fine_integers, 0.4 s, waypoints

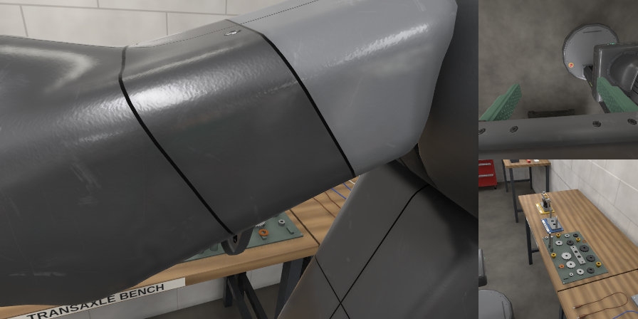R 182 305 309, 0 0 -100, 0 -100 0, 110. Base. Camera -18 88 564, 82 -36 -45, -38 -92 6
18181,30543,30917,31409,-1,5,11000,0,0,0

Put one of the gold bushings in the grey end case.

17957,30706,30878,31409,-1,5,11000,707,-702,0
